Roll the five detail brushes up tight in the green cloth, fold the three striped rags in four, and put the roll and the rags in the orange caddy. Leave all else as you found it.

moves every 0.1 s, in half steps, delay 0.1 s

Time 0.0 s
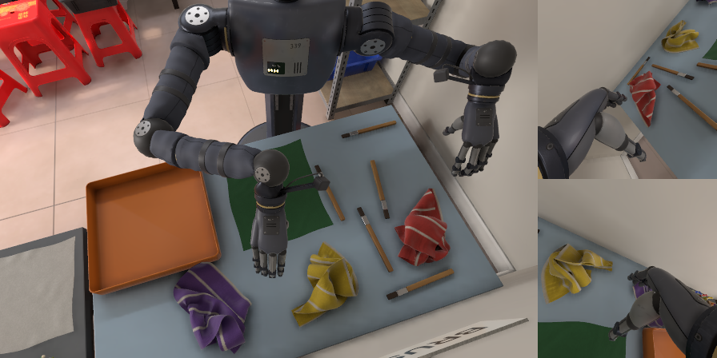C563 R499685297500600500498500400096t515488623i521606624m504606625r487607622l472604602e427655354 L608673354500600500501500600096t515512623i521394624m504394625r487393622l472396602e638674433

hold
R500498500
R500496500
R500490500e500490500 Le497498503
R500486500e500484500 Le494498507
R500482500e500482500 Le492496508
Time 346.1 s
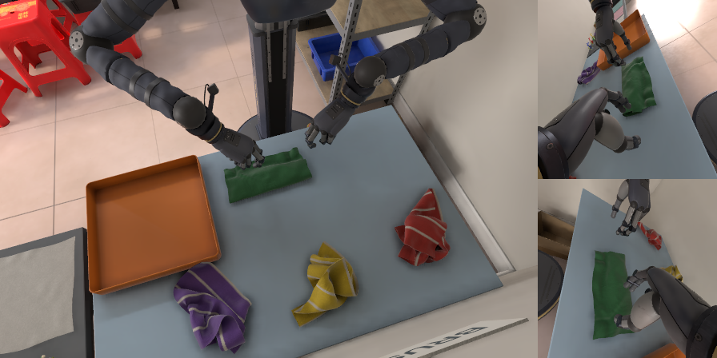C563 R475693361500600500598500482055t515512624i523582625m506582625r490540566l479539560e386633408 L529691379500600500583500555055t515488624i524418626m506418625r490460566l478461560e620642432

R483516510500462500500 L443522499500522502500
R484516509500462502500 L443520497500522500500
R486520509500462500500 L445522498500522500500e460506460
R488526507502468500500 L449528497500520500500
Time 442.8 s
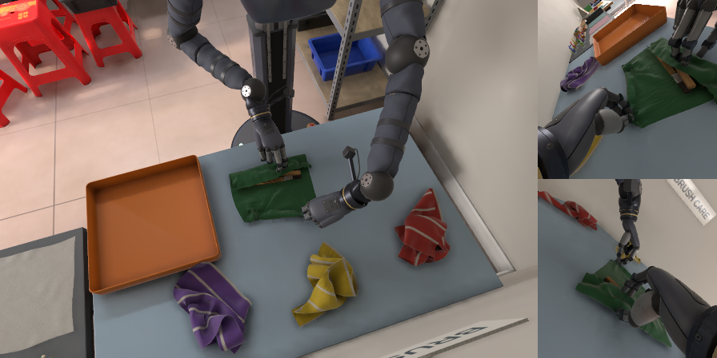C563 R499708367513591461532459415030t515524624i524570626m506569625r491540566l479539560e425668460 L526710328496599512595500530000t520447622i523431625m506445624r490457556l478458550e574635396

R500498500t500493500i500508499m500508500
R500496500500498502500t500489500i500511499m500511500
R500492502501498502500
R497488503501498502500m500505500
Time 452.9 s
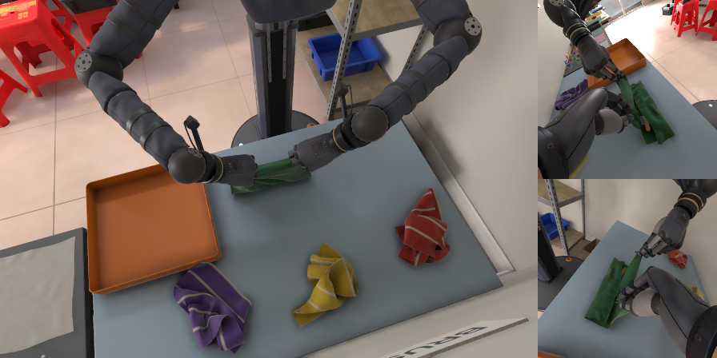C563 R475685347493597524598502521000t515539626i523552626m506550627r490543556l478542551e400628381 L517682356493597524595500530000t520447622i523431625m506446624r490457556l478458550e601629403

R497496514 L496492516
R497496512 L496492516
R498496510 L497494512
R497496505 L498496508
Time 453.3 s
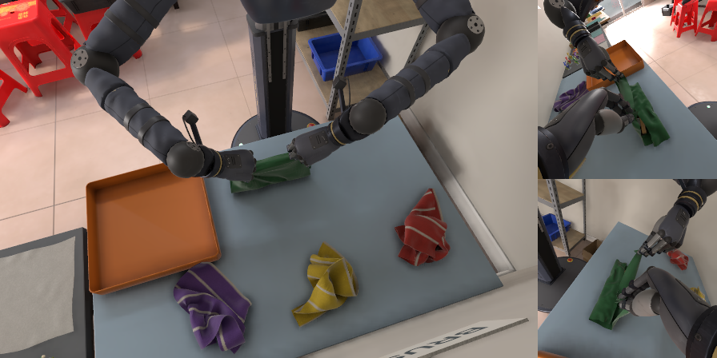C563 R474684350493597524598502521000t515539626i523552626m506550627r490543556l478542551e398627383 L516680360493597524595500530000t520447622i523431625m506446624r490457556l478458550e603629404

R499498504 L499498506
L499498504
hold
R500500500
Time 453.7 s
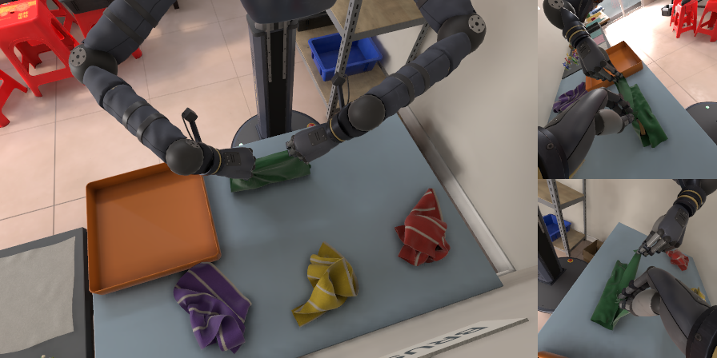C563 R474683351493597525598502521000t515539626i523552626m506550627r490543556l478542551e397627383 L515680361493597524595500530000t520447622i523431625m506446624r490457556l478458550e603628404

hold
hold
hold
R500500502 L500498502
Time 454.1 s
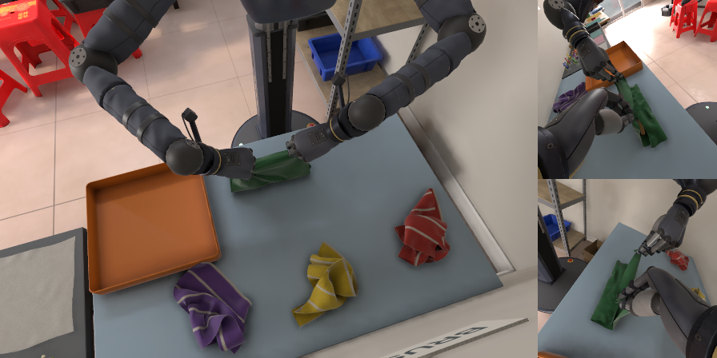C563 R474683351493597525598502521000t515539626i523552626m506550627r490543556l478542551e397627383 L515680361493597524595500530000t520447622i523431625m506446624r490457556l478458550e603628404

R499498504 L499498504
R499498506 L499496506
R499496506 L496496509
R496496507 L495494511
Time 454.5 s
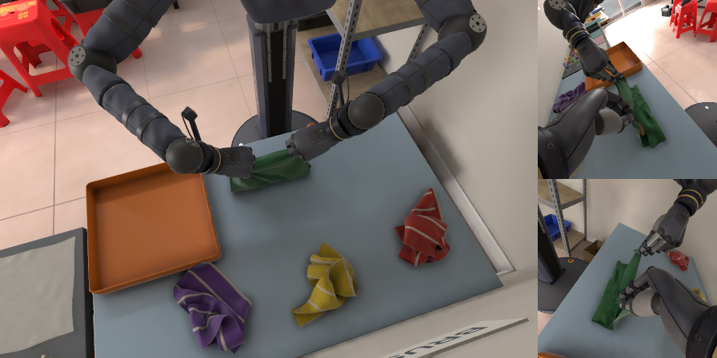C563 R474683352493597525598502521000t515539626i523552626m506550627r490543556l478542551e397626384 L515679362493597524595500530000t520447622i523431625m506446624r490457556l478458550e604628405

R496496509 L497494512
R498496510 L498494510
R498496508 L496494509
R498496508 L495494511501500502500
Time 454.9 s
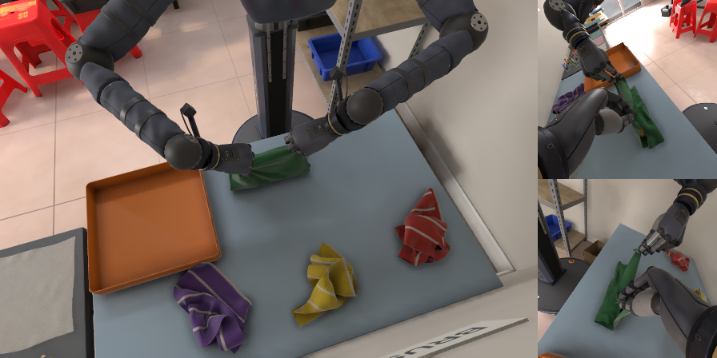C563 R473682353493597524598502521000t515539626i523552626m506550627r490543556l478542551e395626385 L514678364493597524595500530000t520447622i523431625m506446624r490457556l478458550e605628405

R498496508500498502500 L495494511
R498496508 L497494512
R496496507 L498494510
R497498505 L498496508
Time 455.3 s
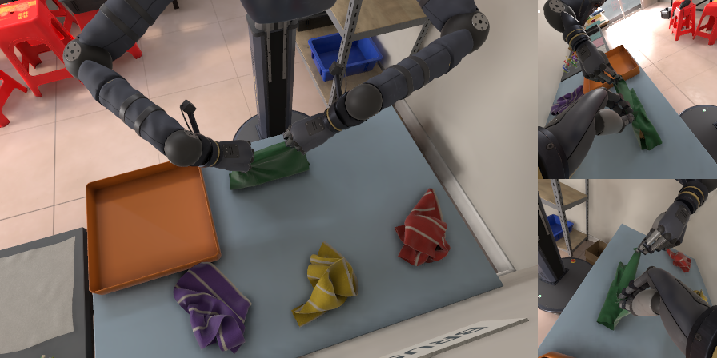C563 R473682355492597524597503522000t515539626i523552626m506550627r490543556l478542551e395625385 L513677367492597525595500530000t520447622i523431625m506446624r490457556l478458550e605628406

R499498504
L500498502
hold
hold
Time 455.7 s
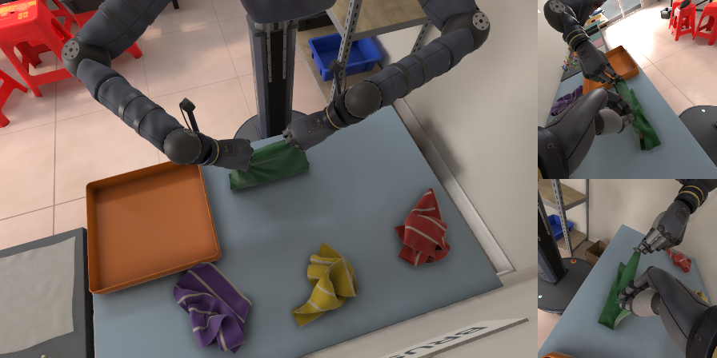C563 R472681356492597524598503522000t515539626i523552626m506550627r490543556l478542551e394624386 L513676367492596525595500530000t520447622i523431625m506446624r490457556l478458550e606628406

hold
hold
R500500502 L500500502
R499500504 L499498504
R499498506 L499498506
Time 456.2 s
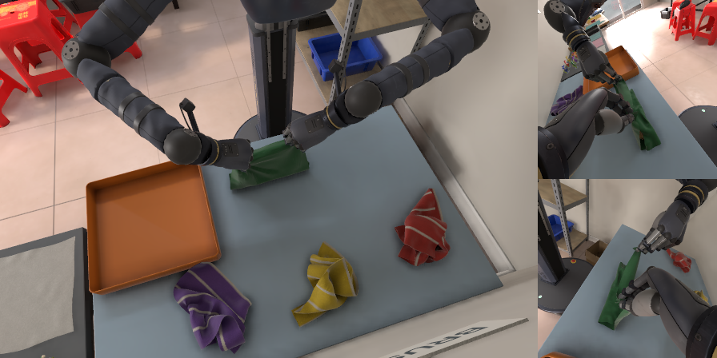C563 R472681356492597524597503522000t515539626i523552626m506550627r490543556l478542551e394624386 L513676368492596525595500530000t520447622i523431625m506446624r490457556l478458550e606628406

R498498508 L498496508
R498498510 L498496510
R498500510 L498496510
R496498509502502500500 L495496511
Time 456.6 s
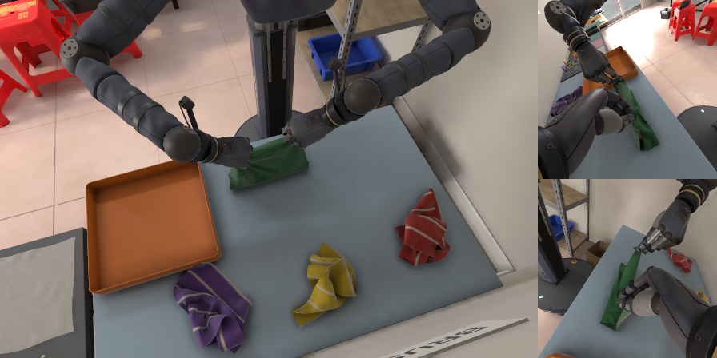C563 R472681357492597524597503522000t515539626i523552626m506550627r490543556l478542551e393624387 L513675369492596525595500530000t520447622i523431625m506446624r490457556l478458550e606628406

R496498509 L495496511e503490497
R498498508 L498496510e503490497
R498498508 L498496510e502496500
R498498510 L497496512500502498500
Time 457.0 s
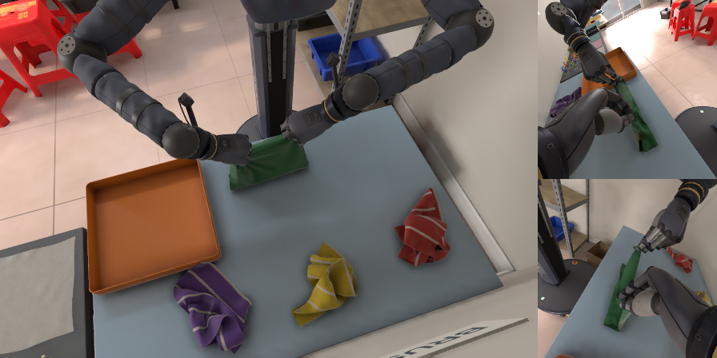C563 R471681359492596525598503521000t515539626i523552626m506550627r490543556l478542551e392623388 L512675371492597525595500530000t520447622i523431625m506446624r490457556l478458550e607626406

R498500510 L498496510
R499500506 L498496508500500500500
R497500503 L499498504
hold
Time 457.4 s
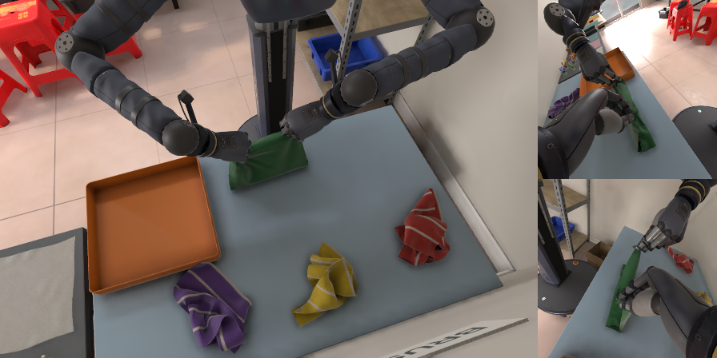C563 R471681361492596525598503521000t515539626i523552626m506550627r490543556l478542551e391622389 L511674373493597525596500529000t520447622i523431625m506446624r490457556l478458550e607626406

L500500500
hold
hold
hold
R500500502 L499500504
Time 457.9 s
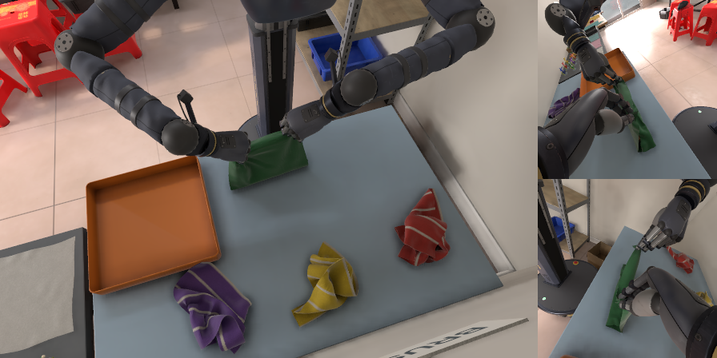C563 R470681361492596525598503521000t515539626i523552626m506550627r490543556l478542551e391622389 L511674373492597525596500530000t520447622i523431625m506445624r490457556l478458550e607626406

R499500504 L498502508498500500500
R498500510499500498500 L496504516
R495498513 L493506521498500500500
R494498515496500499500 L492508527498500500500
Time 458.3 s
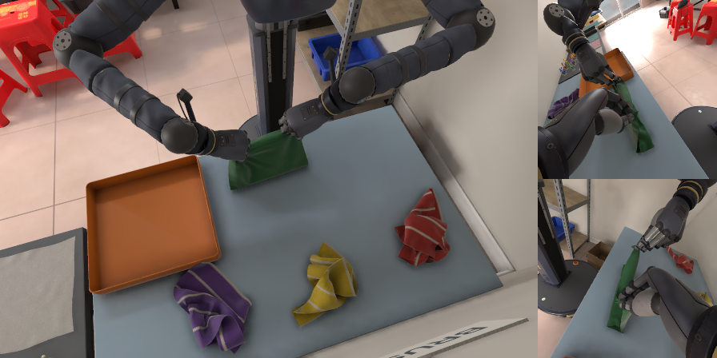C563 R470681362493597525598502521000t515539626i523552626m506550627r490543556l478542551e390622390 L511674376493597524596500530000t520447622i523431625m506446624r490457556l478458550e608626406

R492500517496500499500 L491510529496500499500
R492504519 L491512529
R494504519498498500500 L491512529496500499500
R494508519496498499500 L492514527
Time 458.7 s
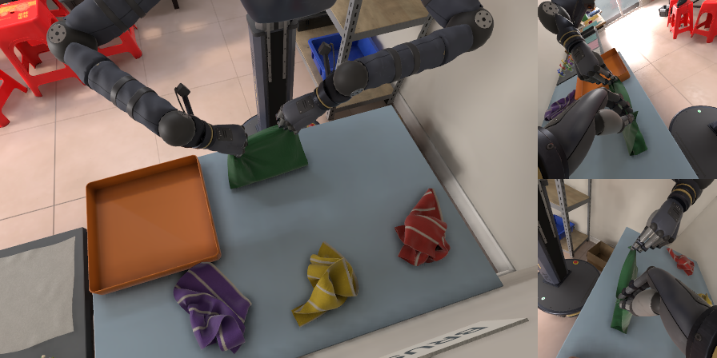C563 R468681366493597523598502521000t515539626i523552626m506550627r490543556l478542551e387619392 L509677381493597522596500530000t520447622i523431625m506446624r490457556l478458550e608628408

R493512521497500497500 L492516525496500499500
R493514523497500497500 L492518525
R493516521496500499500 L492520525496500499500
R493518521496500499500 L492520525496500499500
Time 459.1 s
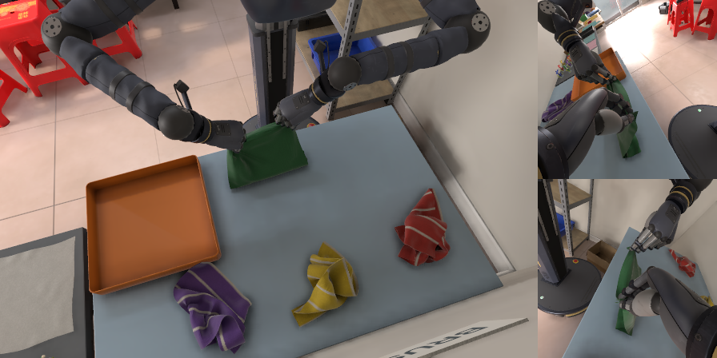C563 R467684370495598520598501522000t515539626i523552626m506550627r490543556l478542551e384617395 L507681387494598519595500530000t520447622i523431625m506446624r490457556l478458550e608630409

R493520521496500499500 L493522523496500499500
R494520519496500499500 L493522521496500499500
R494520517494500499500 L495524521496500499500
R494522515494500499500 L496526519495500497500
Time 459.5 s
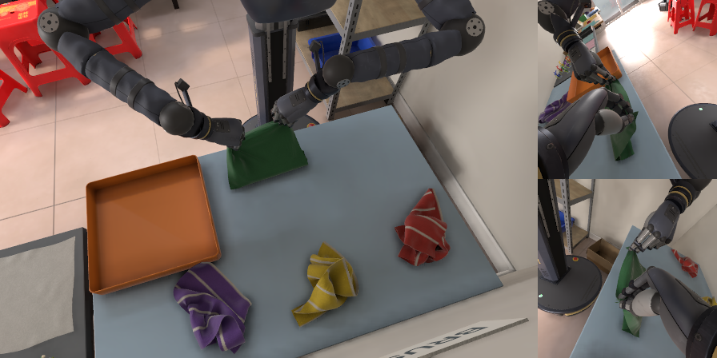C563 R466688375495598517598501522000t515539626i523552626m506550627r490543556l478542551e383616398 L505685392495599516595500530000t520447622i523431625m506446624r490457556l478458550e608634411

R496522518496500499500 L496526518495500497500
R496522516495500497500 L494526517494500499500
R495524513495500497500 L494526517494500499500
R495524513496500499500 L494528515
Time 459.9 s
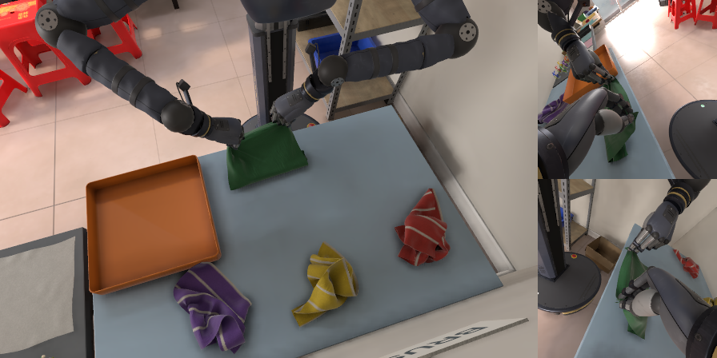C563 R465693378497599512598500522000t515539626i523552626m506550627r490543556l478542551e381615400 L504691395496599512595500530000t520447622i523431625m506446624r490457556l478458550e607638414

R497526512496500499500 L497528512496500499500
R498526508494500499500 L498530510494500499500
R497526505 L498530508494500499500
R497526505496500499500 L499532506496500499500
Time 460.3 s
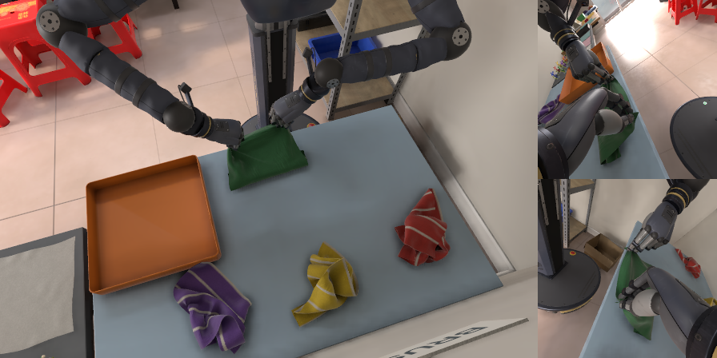C563 R464699380498600509598500522000t515539626i523552626m506550627r490543556l478542551e381615401 L504698398497600509595500530000t520447622i523431625m506446624r490457556l478458550e606642416

R499528506496500499500 L499532504496500499500
R499528504496500499500 L499530504496500499500
R500524502496500499500e503504497 L499526504496500499500e495508503
R500518502496500499500 L500520502
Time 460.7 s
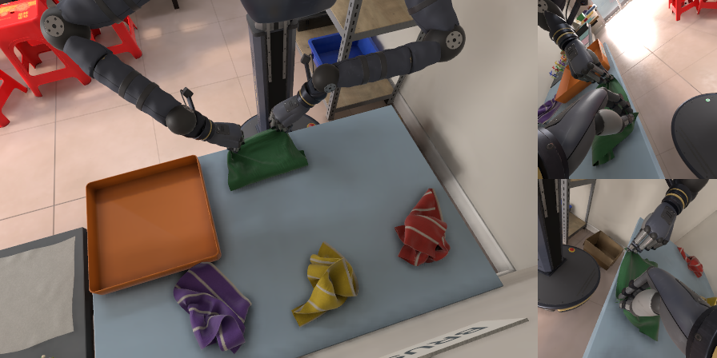C563 R464705381498600507598500522000t515539626i523552626m506550627r490543556l478542551e381618402 L503704399498600506595500530000t520447622i523431625m506446624r490457556l478458550e605645419

R498512500 L500514500498500500500
L500508502
R500502502 L500504502
hold
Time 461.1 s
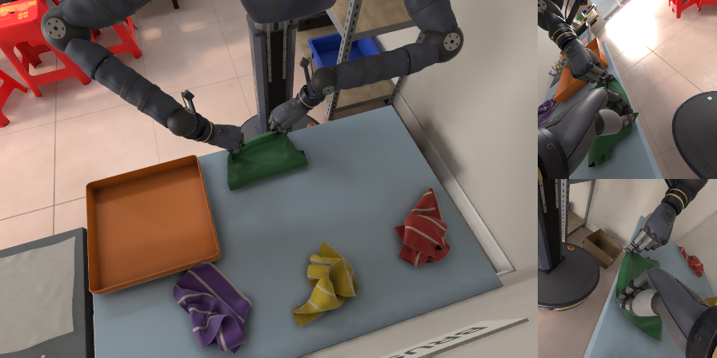C563 R463707381499600505598500522000t515539626i523552626m506550627r490543556l478542551e382618401 L503707399498600505595500530000t520447622i523431625m506446624r490457556l478458550e604646419

hold
hold
R500500500 L502500500
R498502500 L504502501
R498504500 L504504501
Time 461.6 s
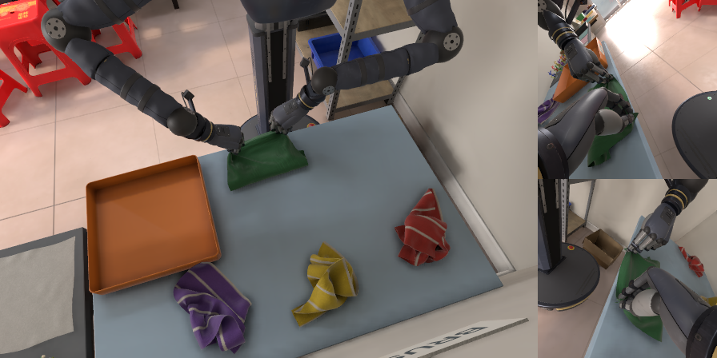C563 R463707381499600505598500522000t515539626i523552626m506550627r490543556l478542551e382618401 L503707399498600505595500530000t520447622i523431625m506446624r490457556l478458550e605646419

R498506500 L506506501
R496508499 L508508502
R494508501m500490495 L508508502t497494498
R496506501t501506498i500503500m501502499r500499502l500499501 L506506501t496506502i500497500m500496500r500501502l500501501
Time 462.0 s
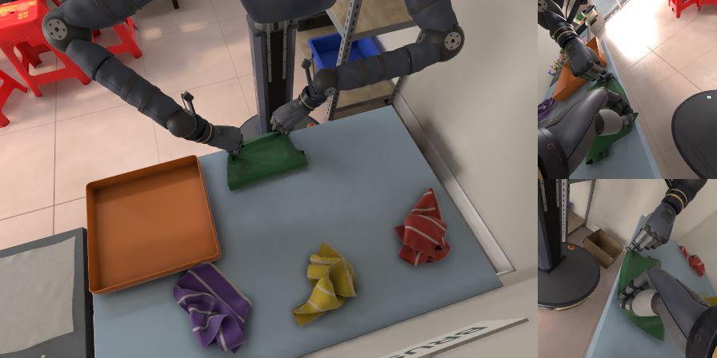C563 R463709381499600505598500522000t515539626i524552626m506550627r490543556l478542551e382619401 L505709399498600505595500530000t520447622i523431625m506446624r490457556l478458550e605646420

R496506499498502500500t500481501i501520502m501525501r500499504l501499503 L506504501t495530505i500489501m501479502r500501504l501501503
Rt499466499i502536500m500536499r500497507l501498507 Lt495545503i500484500m501470501r500502508l501502507
R498500500500500500500t500466500i501530500m499531499r500498508l500499505 L502502500t497540501i500485500m500475501r500501505l501502505
R498500500t500476498i499520498m499521498l500499503 L502500499t499524498m500484499l500501503
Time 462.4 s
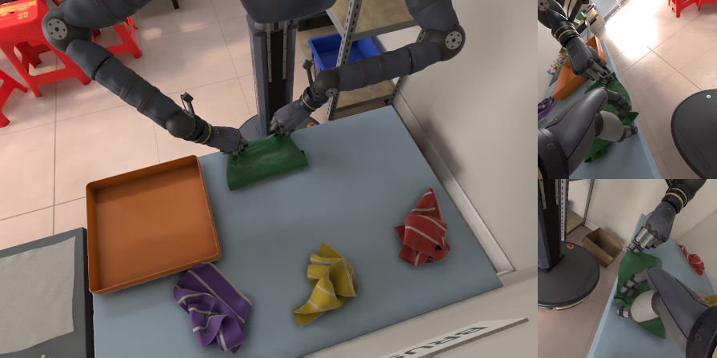C563 R462710381499600505598500521044t515519626i525577628m507577628r490541561l479540555e382619402 L506710399498600505595500530042t515478626i523418625m507423626r490459561l479460555e606646421

Ri498509498m499510498r500500502l500500502 Lr500500502l500500502
R500496498500502500500r500500501 L502496499500498500500l500500502
R500492498500504500500l500500502 L502492500500496500500m500499500r500500502
R499484496500506500500i500501500 L504484499500494498500r500500502l500500502
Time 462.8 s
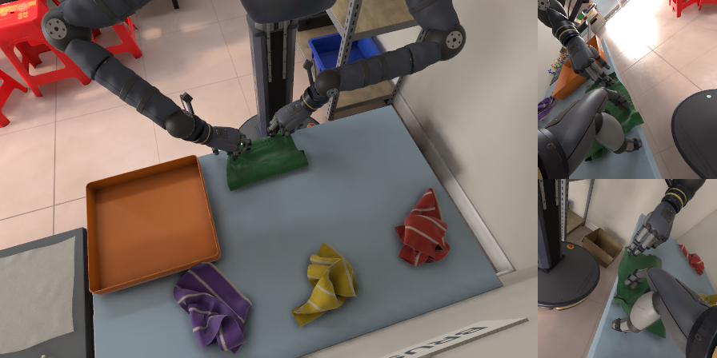C563 R462709380499600505598500520074t515502625i523591625m506592625r490540565l479540558e382618402 L506709399498600505595500531066t515493624i523413625m506412625r490459564l478461558e606646421

R499478496500508500500 L505478497500490498500
R499472494500510500500 L505474495500486500500
R500472490500514502500 L505472495500484500500l501500500
R503474486500518502500 L507476489500480498500
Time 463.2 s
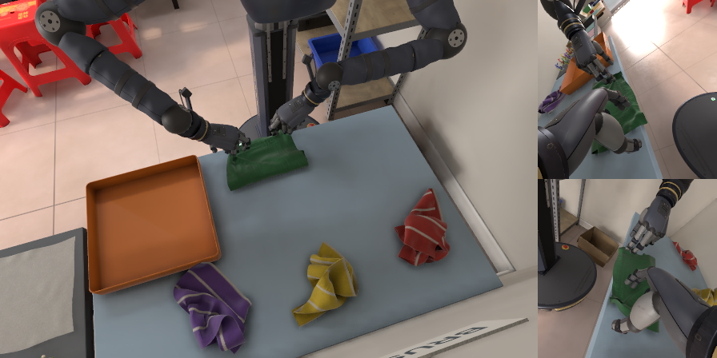C563 R461704379499600505599500514075t515502625i523592625m506592625r490540566l478539559e380615402 L507704398499600505592499539066t515494624i523413625m506412625r490459566l478461560e608646422

R502480484498522500500 L509480486500476498500
R503486480498526500500 L510486482500472498500
R503490478498528500500 L511490478500468498500
R503492476498530500500 L512492476500466498500
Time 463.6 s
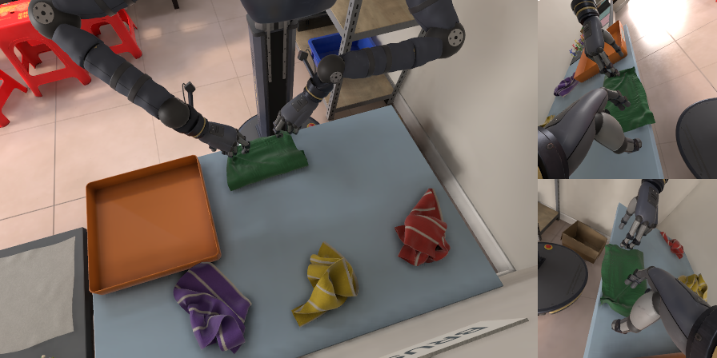C563 R462700375499600504600501496075t515502625i523592625m506592625r490540566l478539559e379611403 L509700395499600505583498556066t515494624i523413625m506412625r490459566l479461559e608648425

R504494474498532500500 L514494475500464498500
R504494474498532501500 L514494475500464498500
R504494474498532501500 L514494475500466498500
R503496476500534500500 L512494474499466498500
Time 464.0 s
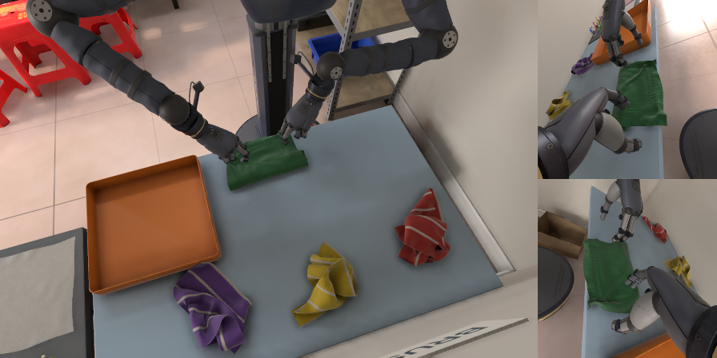C563 R463699369500600503596501473075t515502625i523592625m506592625r490540566l478539559e379610404 L512699389498600506565497576066t515494624i523413625m506412625r490459566l479461559e606652429

R503496476500534500500 L512496476500464498500e485514503
R504494474498532500500 L512494474500464498500
R504494474498532501500 L514494475500464498500
R504494474498532501500 L514496475500464498500
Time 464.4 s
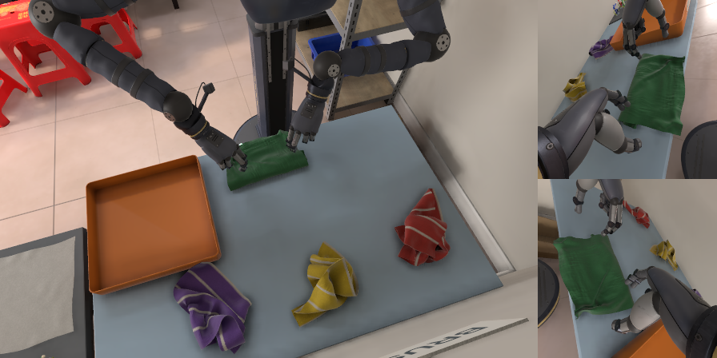C563 R464698364500600502587501450075t515502625i523592625m506592625r490540566l478539559e379611404 L515698383498600505543496590066t515494624i523413625m506412625r490459566l479461559e603655430

R503494476498532500500 L512494474500466498500
R503494476498532500500 L512494476501466496500
R503494476498530500500 L511496478501468496500
R503494480498526500500 L511496480499474498500
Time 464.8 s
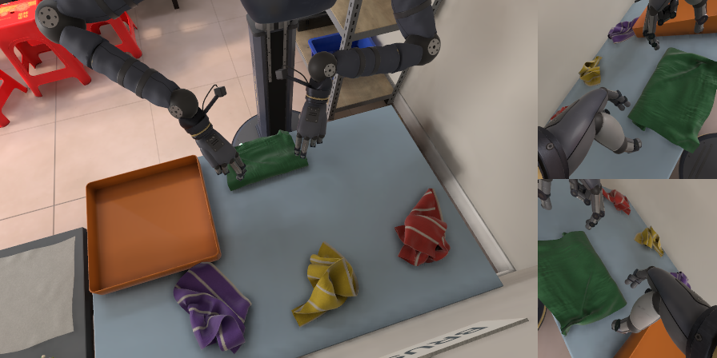C563 R464697358500600501572500431075t515502625i523592625m506592625r490540566l478539559e379615405 L518697378498600506517495598066t515494624i523413625m506412625r490459566l479461559e598658430

R503496486498518500500 L507496485499482498500
R502498492500510502500 L504498493500488500500
L503500497500494500500
R502500500500502500500
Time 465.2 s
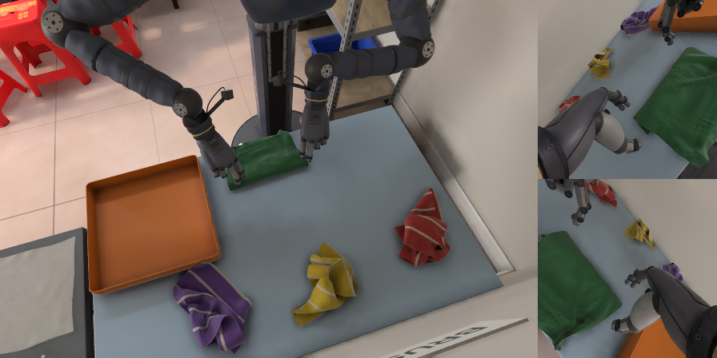C563 R465696356500600500564500423075t515502625i523592625m506592625r490540566l478539559e380618405 L519696375498600505505495600066t515494624i523413625m506412625r490459566l479461559e595660429

R502500500
hold
hold
R500500500499500498500 L496500499500498500500t500497500i500504500m500504500
R501498502499502496500 L492502498500494500500t501496500i500503500m500502500
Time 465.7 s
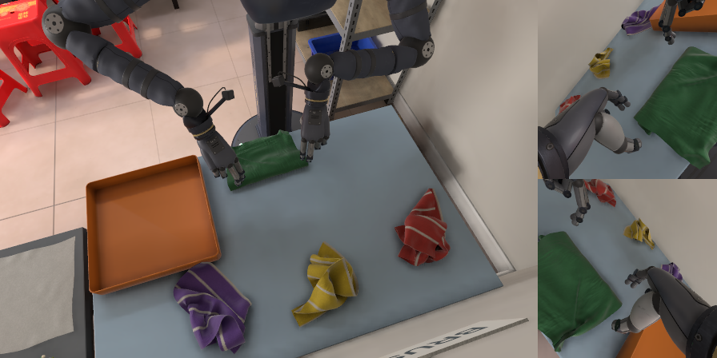C563 R465696356500600500563500422075t515502625i523592625m506592625r490540566l478539559e380619405 L519696375498600505505495600066t515494624i523413625m506412625r490459566l479461559e595660429

R501498502499506494500 L487508495498488500500t500497500i500503500m500503500
R503498503500510492500 L483510492496484499500t500496500i500502500m500502500e471508491
R505498505498510489500 L479512491497482497500t500499500i500501500
R505496503499510487500 L480512489499480498500m500501500
